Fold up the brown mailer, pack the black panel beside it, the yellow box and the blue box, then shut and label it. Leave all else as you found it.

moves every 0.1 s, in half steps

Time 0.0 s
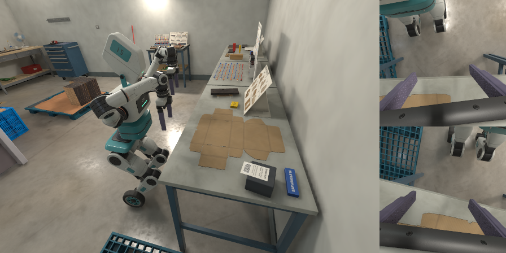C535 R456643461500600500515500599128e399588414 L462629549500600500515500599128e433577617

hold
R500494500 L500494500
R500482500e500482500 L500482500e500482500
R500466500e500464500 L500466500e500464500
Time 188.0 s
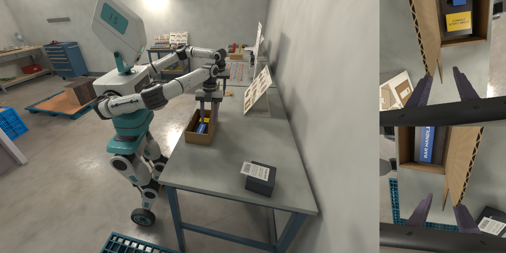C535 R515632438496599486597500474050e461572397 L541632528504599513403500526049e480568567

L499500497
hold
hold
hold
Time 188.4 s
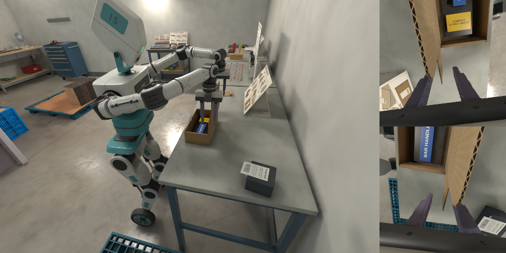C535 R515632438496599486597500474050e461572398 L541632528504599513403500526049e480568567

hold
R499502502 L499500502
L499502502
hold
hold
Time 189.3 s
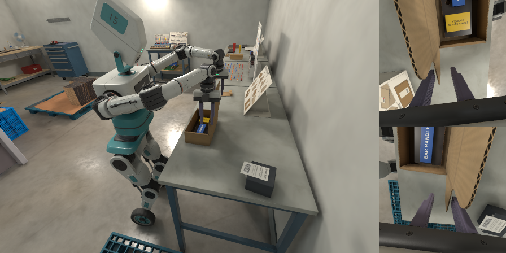C535 R513632439498599486595498470031e461571396 L539632528506599512403502525028e479567570

R491500500499506497460 L495500502499500497461
R496500500499504497480
hold
L500500500500498500500
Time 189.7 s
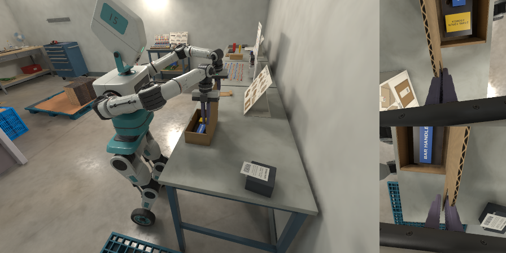C535 R512632439499599485595496468003e460571395 L539632528507599512403504525002e479567571

R497500503502510501500 L493500501500490500500
R491500507503520499500 L488500502500480500500
R485500509501526498500 L484502502498472499500
R484502511502532496500 L482502501498468499500
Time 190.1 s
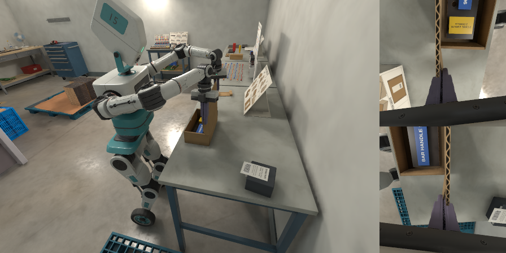C535 R510632440498599486588495453002e460571395 L536632529506599512400505509001e478567573

R484502511502536496500 L483502499498464499500e495490502
R486502511503538499500 L481502498498462499500e495488502
R485502513503538499500 L482502497498464499500
R487502514503536497500 L482502497498464499500
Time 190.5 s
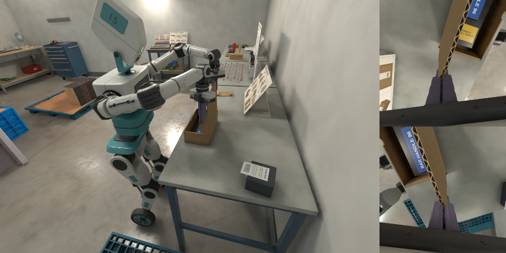C535 R506632442496599488571494430002e459570394 L532632529504599511402506481001e477565574

R487502514503536497500 L482502497497464501500
R489502515503536497500 L483502495497464501500
R489502515503536497500e496490500 L483504493497462501500
R490502518503536497500 L483504493497462501500
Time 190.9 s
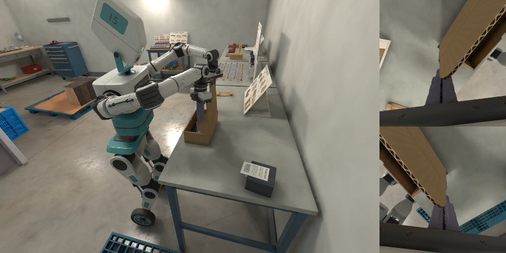C535 R504633445495599491549494413002e459569394 L528633528502600510412506454001e476564576

R492502518503536497500 L484504491498464499500
R493502517503536497500 L484504491496464498500
R495504517503536497500 L485504489496464500500
R497502518503536497500 L488504488496464500500e496492498
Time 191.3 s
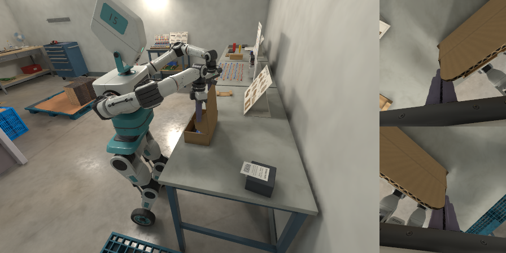C535 R502633448496600494522495403002e458568394 L525633526500600507428505431001e475564577

R497504518503536497500 L488504488496464500500
R498504519503536497500 L488504488496464500500
R498504519503536497500 L490504487496466500500
R501502518503536497500 L490504487496466500500
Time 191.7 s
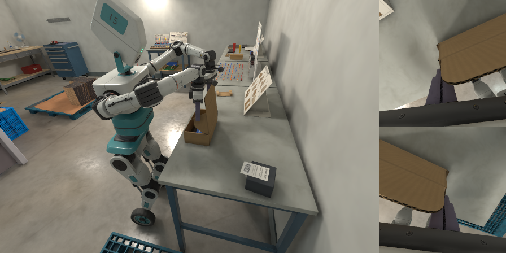C535 R501633452497600497494497400002e458567394 L523633523499600504450503414001e474562577

R501504518504536495500 L491504485496464500500
R501504518504536495500 L491504485496464500500
R502504516503536497500 L493504486496464500500
R502504516504532495500 L492504488494466499500
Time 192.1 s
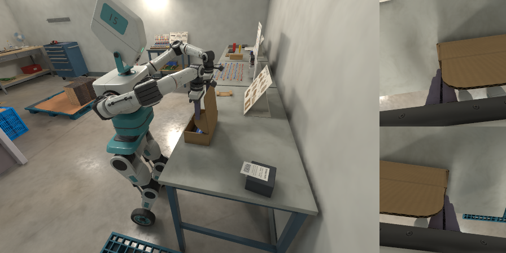C535 R502634456500600501467500406002e458566394 L521634520500600499476499403001e473562578

R494510515500522489500 L489510495492476492500
R486514511497512481500 L485516500494488484500e476492535
R483520508492504477500 L482520505494496478500
R482522505491498474500 L483522508493502475500
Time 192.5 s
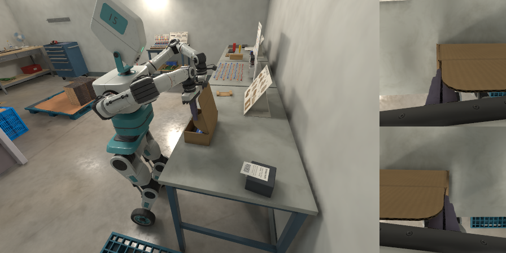C535 R498637458516599497460504409002e455563393 L517637520516599494484496401002e468560586

R483524504490494474500e488478502 L485524509493506475500
R483524504489494476500e492476509 L485524509496506474500
R483526504489494476500 L485526509496506474500
R481526503489492476500 L485526509496508474500e479528539
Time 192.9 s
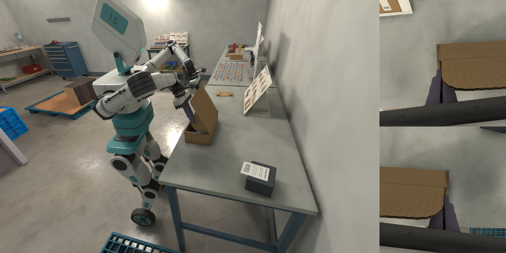C535 R495642458537592490465504407002e453558394 L514642522538592488478496403002e460563597

R482526501488492477500 L485526509498508475500e483540539
R484524502490494478500 L486524507498506480500
R490516502495496487500 L489516504498504488500
hold
